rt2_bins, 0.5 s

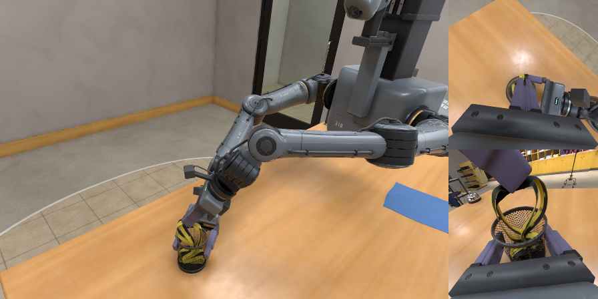R 770 89 54, 65 68 -33, 72 -69 0, 80. L 775 84 157, 46 -34 -82, -60 -80 -1, 3. Base. Camera 984 601 669, -44 -76 -48, -88 47 6

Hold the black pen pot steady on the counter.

0 128 128 128 128 128 128 49 129 127 83 133 137 118 255 128 128 128
